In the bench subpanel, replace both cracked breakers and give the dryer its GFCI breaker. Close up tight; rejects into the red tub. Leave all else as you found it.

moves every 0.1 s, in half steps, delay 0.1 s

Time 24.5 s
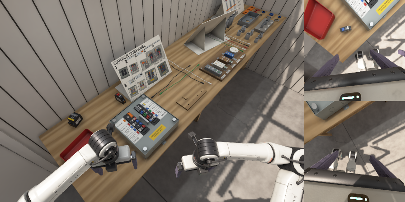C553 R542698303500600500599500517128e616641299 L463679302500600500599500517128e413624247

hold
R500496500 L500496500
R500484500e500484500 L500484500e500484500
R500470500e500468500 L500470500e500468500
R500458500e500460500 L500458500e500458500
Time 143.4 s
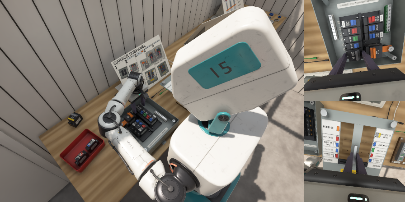C553 R560689434500600500569500573012e634634428 L476717404500600500432500427062e458639332

L502500499500502500460
L502500499500502500460
L499500498500500500460
L500498500502500499460
L500498500502500499490
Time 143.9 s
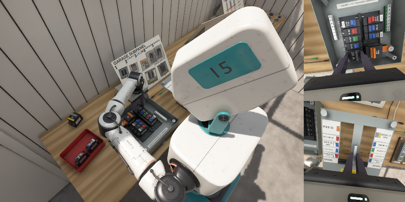C553 R560689434500600500569500573012e634634428 L476717404500600500431500428048e458639332

L500498500502500499490
L500498500502500499490
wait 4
L500496500
L500494500
L500490500
L500482500
L500470500
L499460498
L499458496
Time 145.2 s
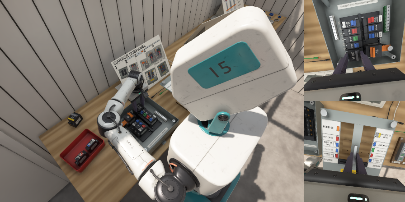C553 R560689434500600500569500573012e634634428 L477714404500600500431501428047e457637331

L499448498
L502434499
L499426498
L495428495
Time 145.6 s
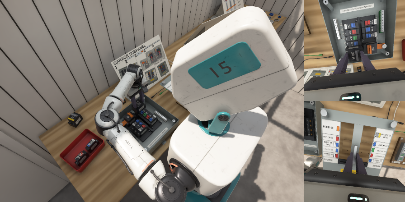C553 R560689434500600500569500573012e634634428 L476703404500600501431501428047e457631331

L488436489500498500500
L473452477
L454466463500496500500
L433484448
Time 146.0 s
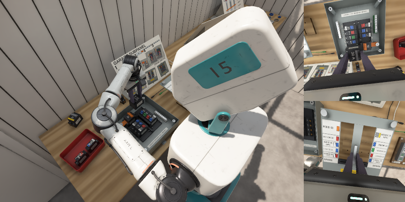C553 R560689434500600500569500573012e634634428 L473689402500600501432500427047e456625328

L420496437498496501500
L413504433498494501500e454500432
L410508432500494500500e457500429
L410506430500494500500e462500425
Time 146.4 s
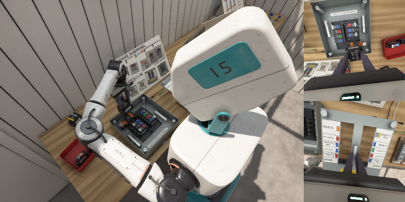C553 R560689434500600500569500573012e634634428 L457688389500600500434500425047e446624314

L409506428
L410506430498496501500
L410508430498494501500
L410508432500494500500
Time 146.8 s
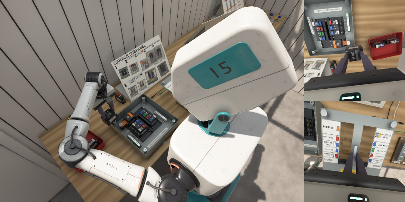C553 R560689434500600500569500573012e634634428 L436690374500600500437500422047e438625299

L410506430500494500500
L410506430500494500500
L412508431500494500500
L417512434
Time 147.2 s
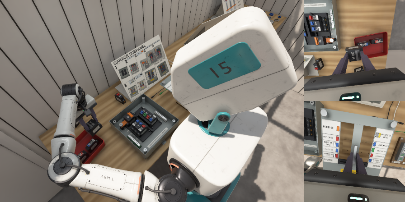C553 R560689434500600500569500573012e634634428 L416692359501600501441501420047e435628286

L425518440499496502500
L441524454499496502500
L460526470
L477524484500498500500
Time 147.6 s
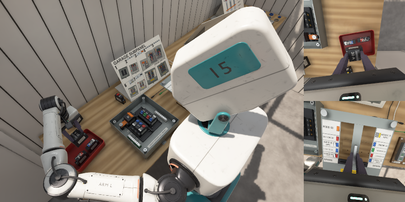C553 R560689434500600500569500573012e634634428 L401695348500600500443500418047e433631279

L490518493
hold
hold
L502498499
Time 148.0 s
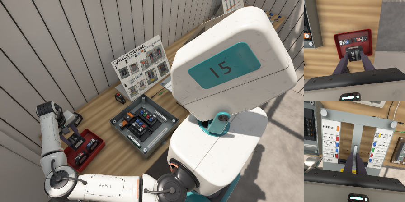C553 R560689434500600500569500573012e634634428 L397700345500600500444500417047e433633279

hold
hold
hold
L500506500
L500518500
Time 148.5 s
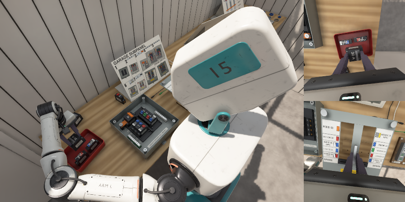C553 R560689434500600500569500573012e634634428 L397700345500600500444500417047e433633279

L500532500
L500544500
L500552500501500502500
L500552500
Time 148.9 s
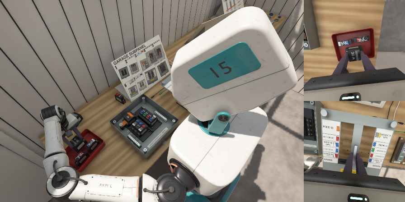C553 R560689434500600500569500573012e634634428 L397707345500600500444500417047e433636279

L499544498
L499532498
L500520500e499502504
L500510500
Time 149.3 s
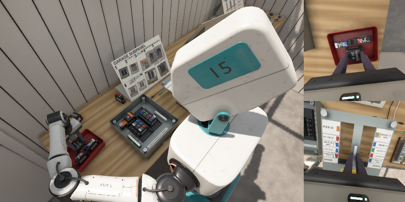C553 R560689434500600500569500573012e634634428 L396718345500600500444500417047e433640279

hold
hold
hold
L499500498500498500519
hold
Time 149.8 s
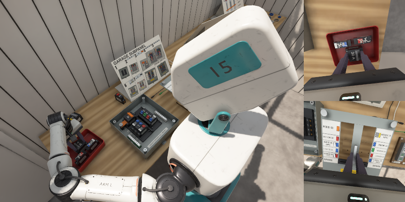C553 R560689434500600500569500573012e634633428 L396719345499600500444500417047e433640280

L502500499
hold
L499494498
L499486498
